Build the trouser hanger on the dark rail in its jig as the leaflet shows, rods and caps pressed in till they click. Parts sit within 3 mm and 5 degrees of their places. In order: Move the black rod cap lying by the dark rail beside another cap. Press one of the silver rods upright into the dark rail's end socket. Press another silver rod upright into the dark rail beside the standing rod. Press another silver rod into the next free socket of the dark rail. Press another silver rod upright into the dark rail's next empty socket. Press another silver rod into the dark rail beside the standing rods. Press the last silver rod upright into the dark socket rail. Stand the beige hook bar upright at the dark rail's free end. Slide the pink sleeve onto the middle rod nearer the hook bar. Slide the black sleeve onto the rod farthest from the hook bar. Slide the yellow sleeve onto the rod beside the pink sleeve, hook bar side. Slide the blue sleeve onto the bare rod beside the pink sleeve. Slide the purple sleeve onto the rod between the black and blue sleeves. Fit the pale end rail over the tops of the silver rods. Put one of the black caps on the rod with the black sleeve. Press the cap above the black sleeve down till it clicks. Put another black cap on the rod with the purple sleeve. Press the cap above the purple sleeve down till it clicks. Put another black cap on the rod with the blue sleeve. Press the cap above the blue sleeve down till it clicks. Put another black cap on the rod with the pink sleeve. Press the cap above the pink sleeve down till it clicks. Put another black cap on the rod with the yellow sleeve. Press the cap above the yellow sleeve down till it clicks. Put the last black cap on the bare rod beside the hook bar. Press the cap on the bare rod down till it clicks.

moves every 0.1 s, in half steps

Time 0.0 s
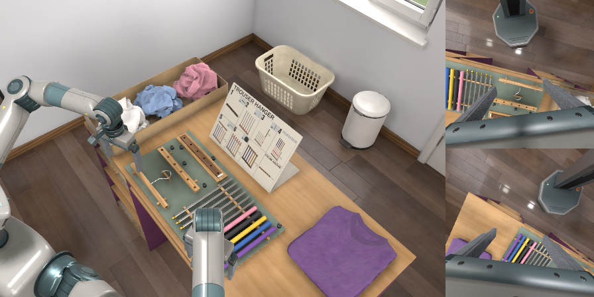C551 R491785364500600500412500548128e485733280 L409788462500600500412500548128e329730491

R497498498 L496498499
B501496496
B504486484
B508473469
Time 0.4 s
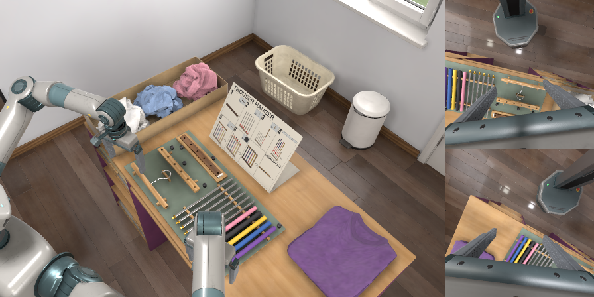C551 R492784361500600500413500550128e486733277 L412788461500600500413500549128e334730490

L509500494 B511460454
B513450443
B514444436
B515442434
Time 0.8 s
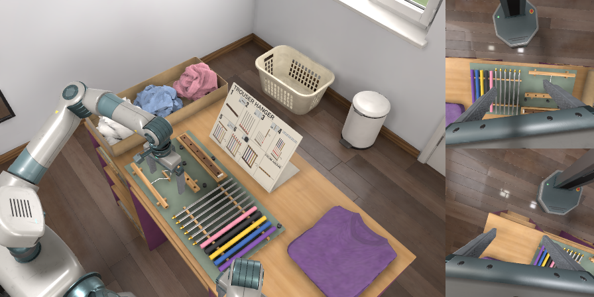C551 R516785325500600500424500565128e492733249 L456789439500600500424500565128e377730484

B514444435
B513449441
B511457450
B509468463
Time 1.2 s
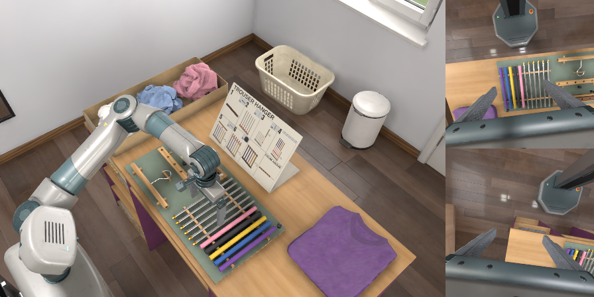C551 R530785290499600500436499576128e494733218 L490789412499600500435499576128e421730469

B505482477
hold
hold
hold
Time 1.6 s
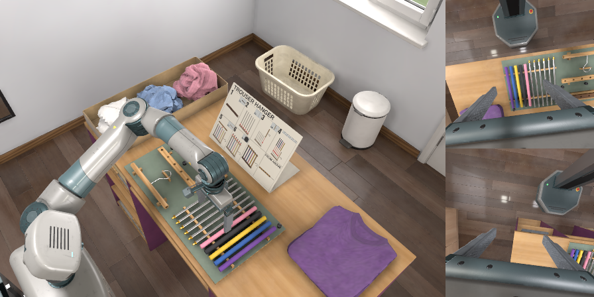C551 R530784286500600500438500578128e493732211 L492788409500600500437500578128e430730466

hold
hold
hold
hold
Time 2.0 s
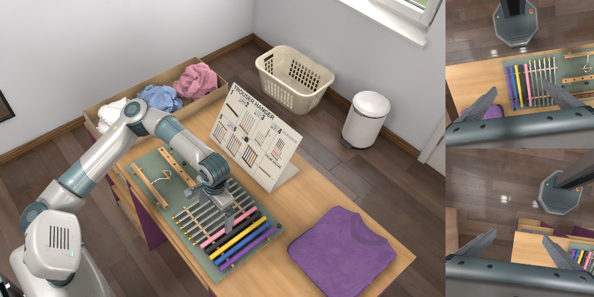C551 R531785285500600500438499578128e493733211 L494789408499600500437500578128e431730465

hold
hold
hold
hold
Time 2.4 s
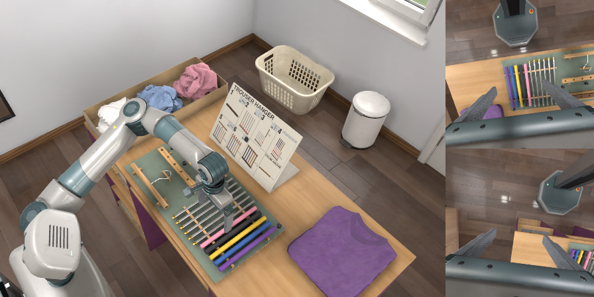C551 R531784286500600500438500578128e493733211 L493788408500600500437500578128e430730465

hold
E513499
E539497
E573495
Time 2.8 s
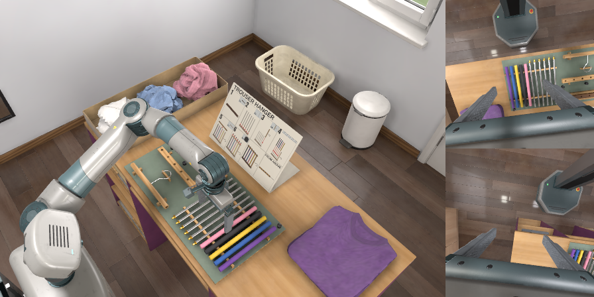C551 R531785285500600500438500578128e493733211 L493788408500600500437500578128e431730465

E604492
E627490
E636490
E631490
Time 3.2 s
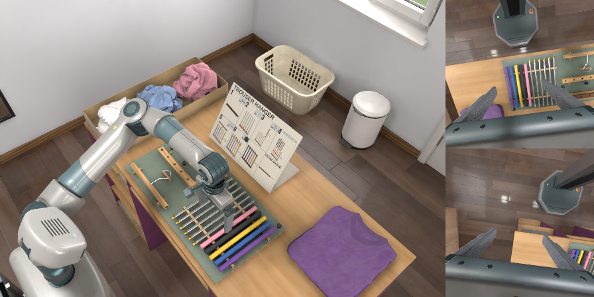C551 R531785285500600500438500578128e493733211 L493788408500600500437500578128e431730465

E611492
E579494
hold
hold
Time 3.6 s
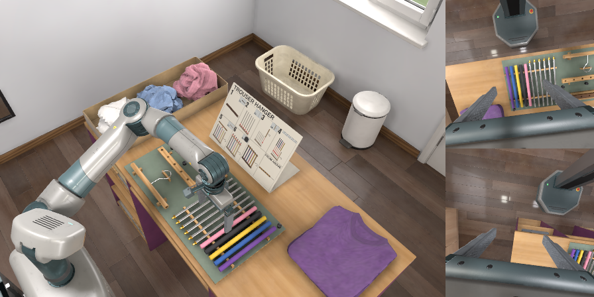C551 R531785285500600500438500578128e493733211 L493788408500600500437500578128e431730465

hold
hold
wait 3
E495501
E480505
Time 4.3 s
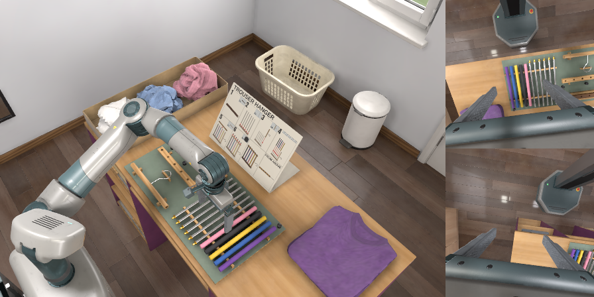C551 R531785285500600500438500578128e493733211 L493788408500600500437500578128e431730465

E466509
E464510
hold
hold
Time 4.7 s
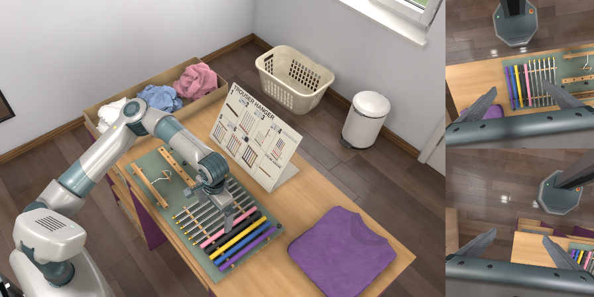C551 R531785285500600500438500578128e493733211 L493788408500600500437500578128e431730465

hold
hold
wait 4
L496500498498498501500
L493500492496498500500
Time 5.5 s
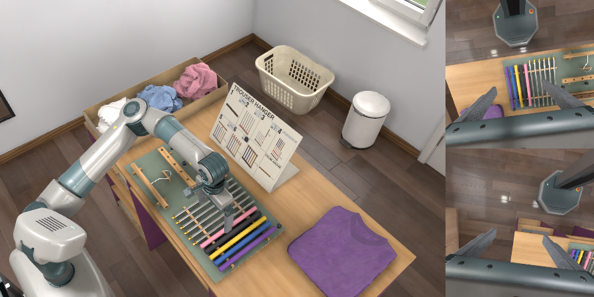C551 R531785285500600500438500578128e493733211 L493789408500600500437500578128e431730465

L490504483489494501500
L488504475486492503500e499504503
L486506464481488506500e499504503
L484506456476486507500e498508505
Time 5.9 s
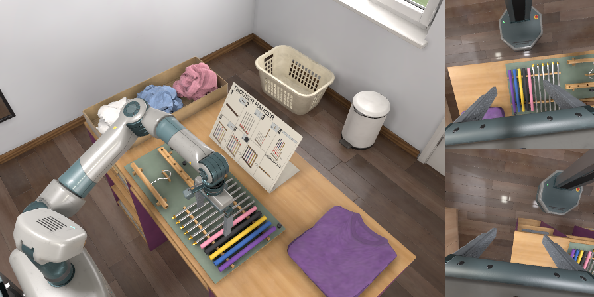C551 R531785286500600500438500578128e493733211 L492790404498600493434504575128e430731466

L481506446471482510500e498514508
L479504438466478513500e497520511
L478498429461474516500e497520511
L479492422457470517500e496524514
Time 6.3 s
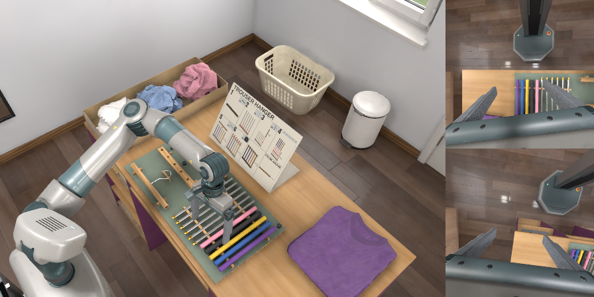C551 R531785285500600500438500578128e493733211 L490791396494597477426511567128e429733467

L479484418453466522500e494524515
L481476414450460526500e494530517
L485466412446456531500e492530518
L490454414445452536500e490532519
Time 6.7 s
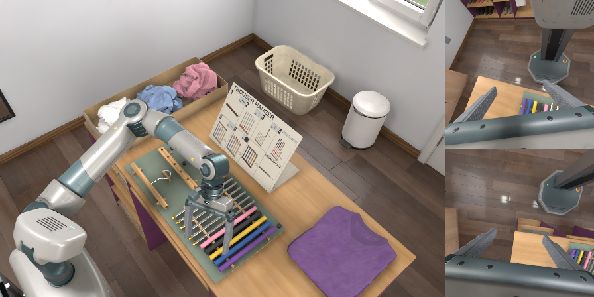C551 R531785285500600500438500578128e493733211 L487787380490584447411516542128e428737470

L499442418440448541500e489532520
L509430423439446546500e489536520
L523422434438442553500e487538521
L535416448437440559500e487540521
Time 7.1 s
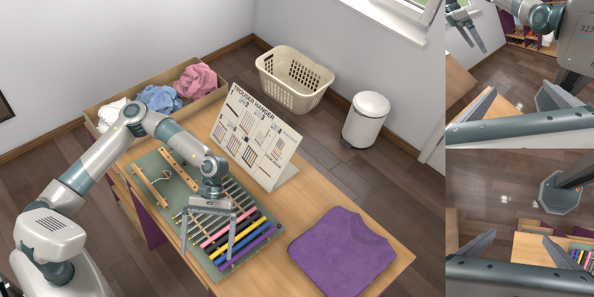C551 R531785285500600500438500578128e493733211 L488777367492558419400500509128e426742474

L550412462435438567500e483542523
L565412481433436572500e482544524
L580418503433434580500e484542521
L594428525433434584500e481546523
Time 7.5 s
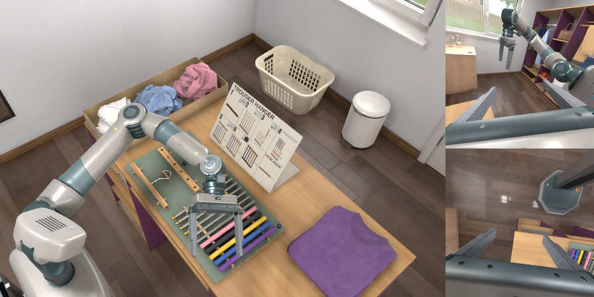C551 R531785285500600500438500578128e493733211 L499763362509524403411458481128e423747477

L606442545431434590500e481542520
L615460566430434595500e478544522
L621480588429434598500e479538519
L623498607429434598500e477536520
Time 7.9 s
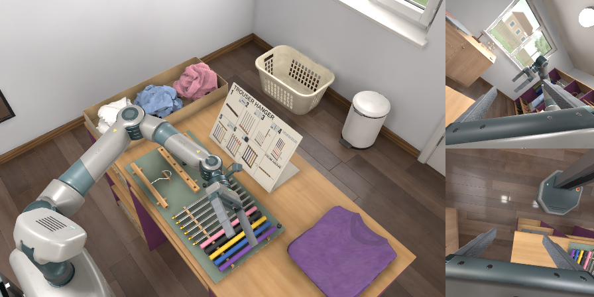C551 R531785285500600500438500578128e493733211 L518755372541499409456412482128e419754481

L620516623429434598500e476530518
L613530634431432597500
L602542642432432596500
L586548647437432591500
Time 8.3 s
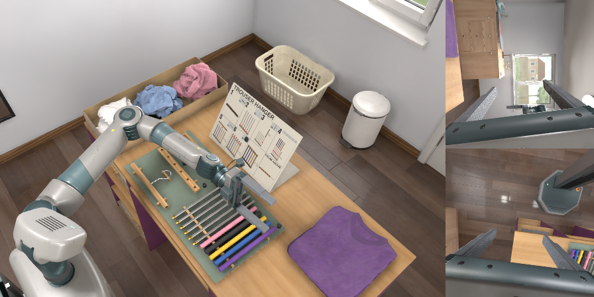C551 R531785286500600500438500578128e493733211 L538759393574499432513402516128e415757483

L566552649441432586500e482484508
L545554649447432581500e485480506
L527554648451432576500
L507556646454432572500
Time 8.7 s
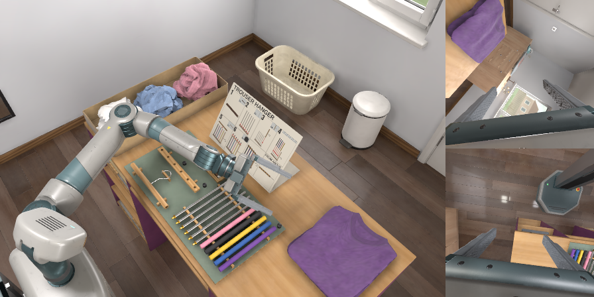C551 R531785285500600500438500578128e493733211 L547767415589518458540425552128e412754485

L489560642454432570500
L471564636457432566500
L457564630460432564500
L441564623461432561500
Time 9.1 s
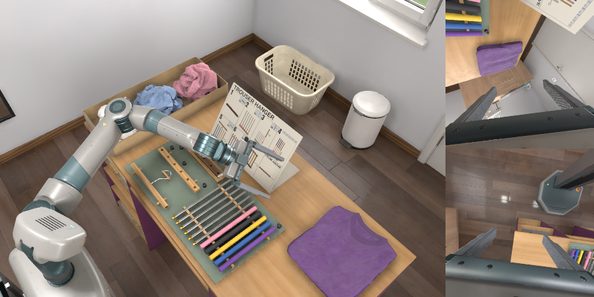C551 R531785286500600500438500578128e493733211 L545779441586550487534464587128e409749486

L427562615465432559500
L415558606465434556500
L407552592468436553500
L402544579470438549500
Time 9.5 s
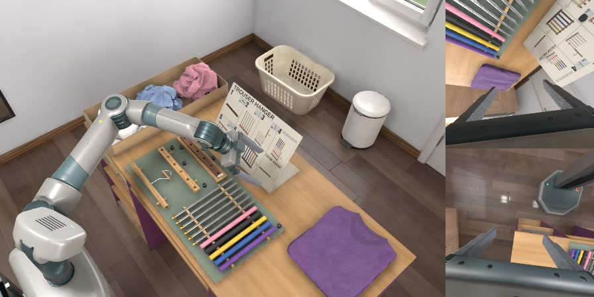C551 R531785286500600500438500578128e493733211 L532790460566575504505491599128e407745486

L401536565474442547500
L400528555477446545500
L404518545480450541500
L406512537482454538500
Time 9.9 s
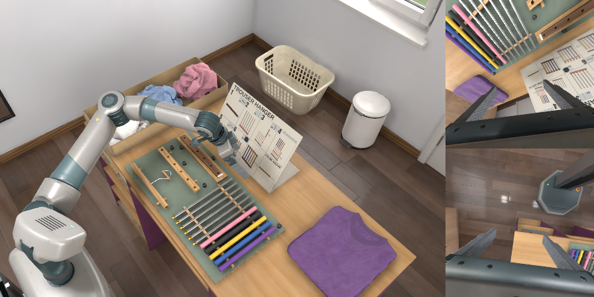C551 R531785286500600500438500578128e493733211 L516795470543590509473503596128e405742486

L411508530485458534500
L417504524488462532500
L425498517489466529500
L433496512491472526500
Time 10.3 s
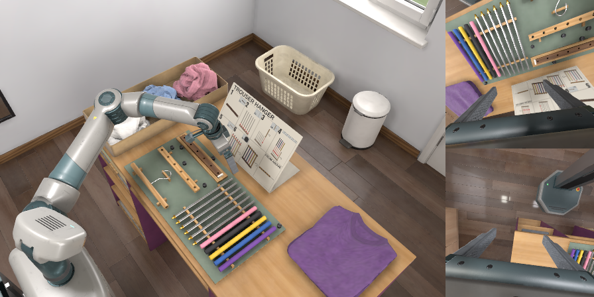C551 R531785286500600500438500578128e493733211 L502796474523597509451503587128e403739486

L443494509491476521500
L451494507494480517500
L460494507496484514500
L471496505497488511500
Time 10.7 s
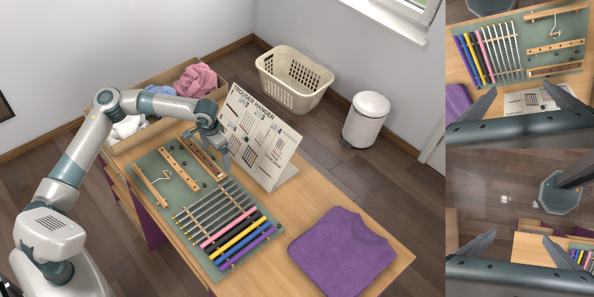C551 R531785286500600500438500578128e493733211 L493796475511599507440501580128e402737486

L480496502
hold
hold
hold
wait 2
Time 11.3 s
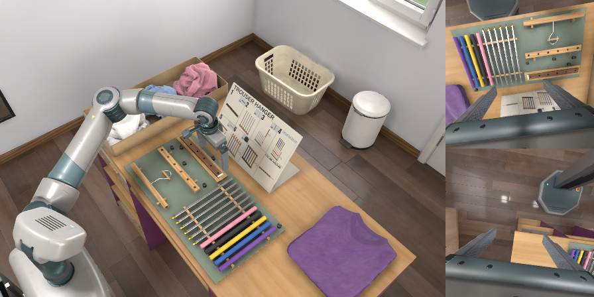C551 R531785286500600500438500578128e493733211 L491795475508599507438500578128e402737486

L496498500
L494498501
hold
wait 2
L496512514502500499460
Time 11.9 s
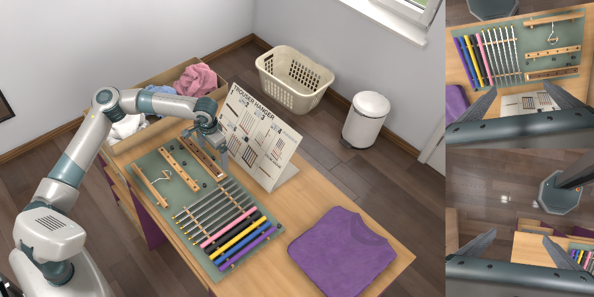C551 R531785286500600500438500578128e493733211 L491795476508599507438500578128e402737486

L496530530502500496460
L496554553505500493460
L495574572506500490460
L494588586507500489460
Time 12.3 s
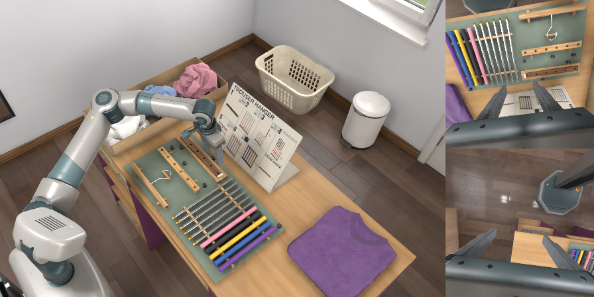C551 R531785285500600500438500578128e493733211 L491803483511599509438500578057e399742488

L493596594509500488471
L494598595509500488500
L494598595511498487500
L494598595511500487500
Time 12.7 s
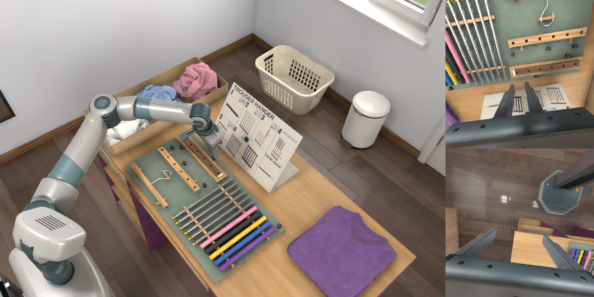C551 R531785286500600500438500578128e493733211 L490817496516598513438500578028e393752492

L493598596511500487500
L493600594509500488500e475558509
L495600588509500488500e483556507
L496592569508500491500e490550503
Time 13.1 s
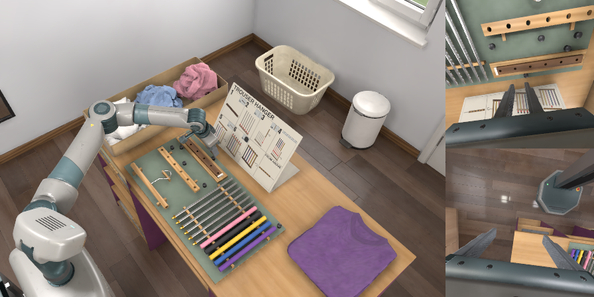C551 R531785286500600500438500578128e493733211 L489837514524595519437500578028e389763494

L495580549e496542500
L496552525504500495500
L497524511
hold
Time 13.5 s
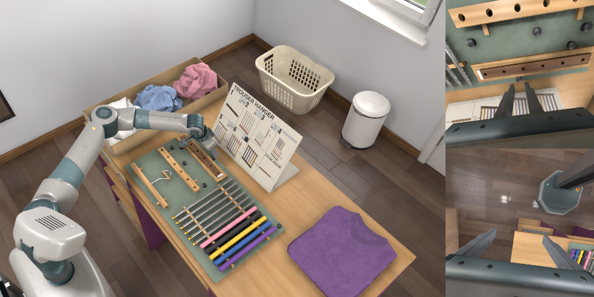C551 R531784286500600500438500578128e493733211 L489847520526594521438500578028e388768494

hold
hold
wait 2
L500512500
L500528500
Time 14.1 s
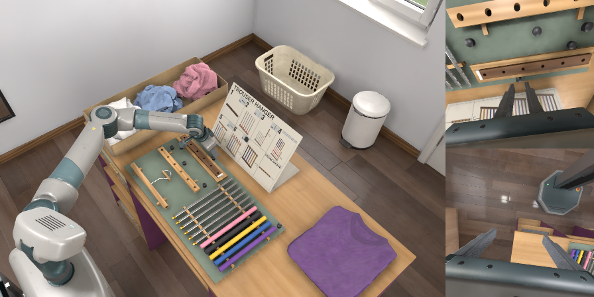C551 R531785286500600500438500578128e493733211 L489848521527594521438500578028e388768494

L499540498
L499540498
L497528499
hold
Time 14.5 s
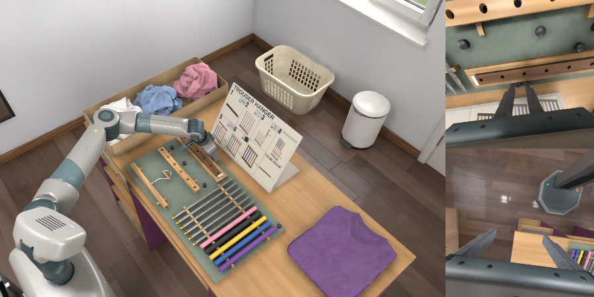C551 R531785286500600500438500578128e493733211 L489854521527594521437500578028e389772494

hold
hold
L499498498500498500472
hold
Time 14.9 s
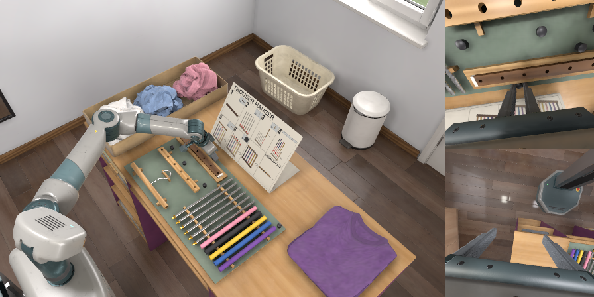C551 R531785286500600500438500578128e493733211 L489855521527594522437500578017e389772494

hold
hold
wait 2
L497482499
L495464498
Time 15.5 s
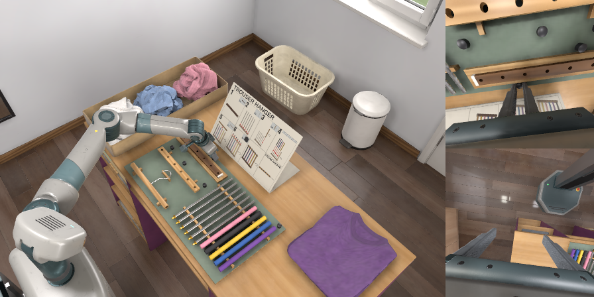C551 R531785286500600500438500578128e493733211 L489854520527594522437500578017e389772494

L480444486
L463440471
L438454452e437470515
L421476437e425480513
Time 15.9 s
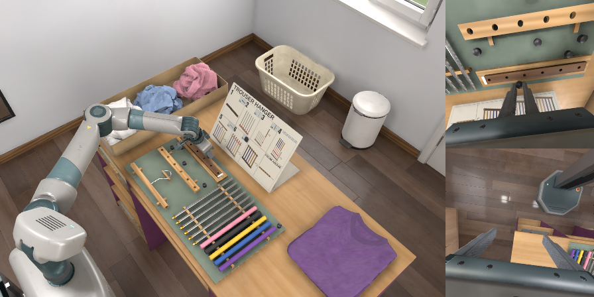C551 R531785286500600500438500578128e493733211 L483845515527594522437500577017e383767495

L413498432e422492512
L420514435e429502508
L441530453e452510504
L466542473
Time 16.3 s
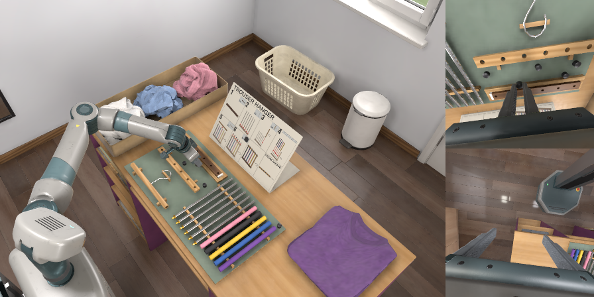C551 R531784286500600500438500578128e493733211 L471848505527594522437500578017e370767497

L484546488
L494544497
L496530498
hold
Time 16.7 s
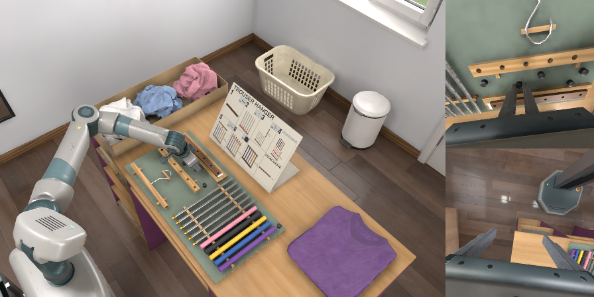C551 R531785286500600500438500578128e493733211 L470854505526594522437500577017e370770497

hold
hold
hold
L498498501500500500511
hold
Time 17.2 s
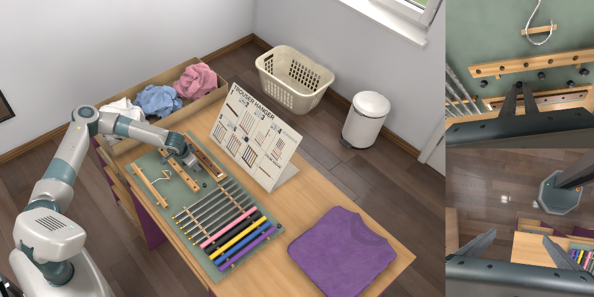C551 R531785286500600500438500578128e493733211 L470855505526594522437500578022e370770497

hold
hold
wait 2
L499478498
L497458495498500501500
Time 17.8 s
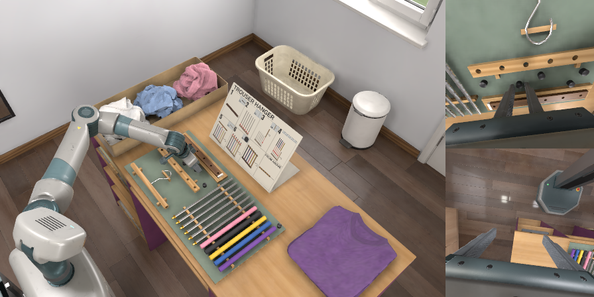C551 R531785286500600500438500578128e493733211 L470854505526594522437500578028e370770497

L498438476492500507500
L495436450487500514500
Re505500504 L495450422480502525500e553462495
L492474401475502533500e573470491
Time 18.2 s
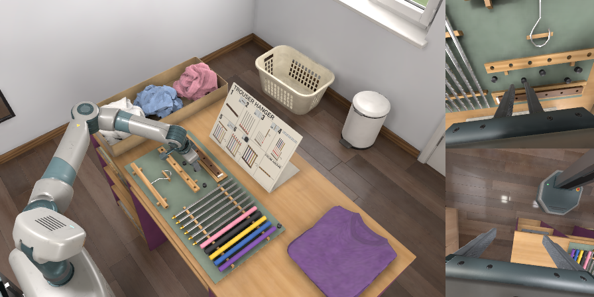C551 R531784286500600500438500578128e493733211 L470845498520597516437501578028e373765497

L492490392472500536500
L490494386471500537490
L490494386471500537500
L489494384471500537500
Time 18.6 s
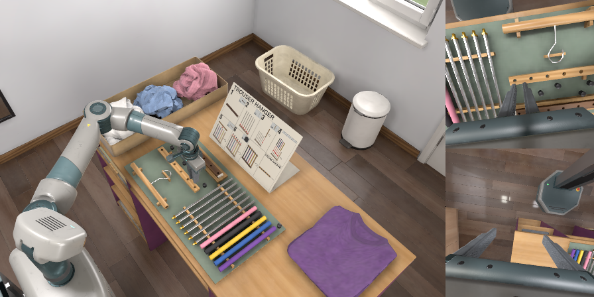C551 R531785286500600500438500578128e493733211 L469843482502600502437500578018e386762495

L490498386471500537500
L491502390470500536500e582514474
L492516408476500530500e571522476
L493526431481500523500e557526479
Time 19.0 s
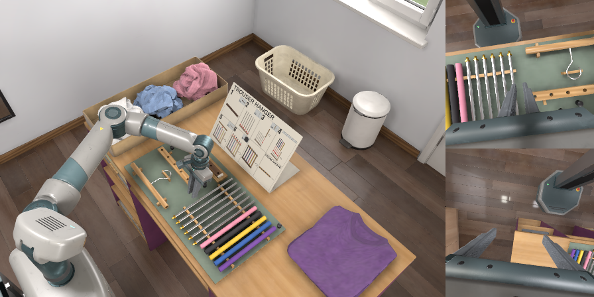C551 R531785285500600500438500578128e493733211 L468844461479596483437500578018e400764491

L495526459489500513500
hold
L497504495
hold
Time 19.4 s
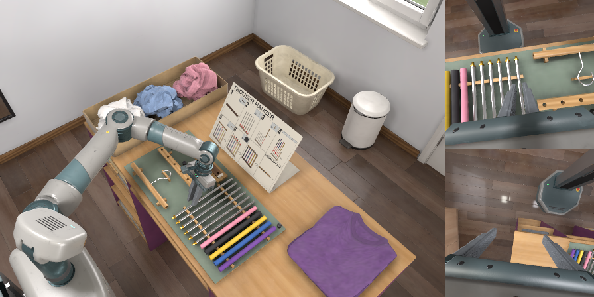C551 R531785286500600500438500578128e493733211 L468847456473594479437500578018e404767489

hold
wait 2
L498514501
L498530501
L497540499
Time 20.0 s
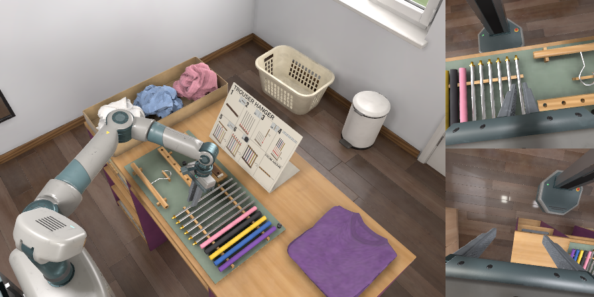C551 R531785285500600500438500578128e493733211 L468849456474594479437500578018e404768489

L497540499
L498528501
hold
hold
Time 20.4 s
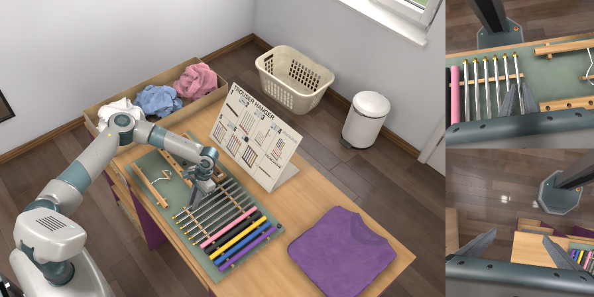C551 R531785286500600500438500578128e493733211 L468855456473594479437500578018e404772489

L497498499
L497498499500500500482
hold
hold
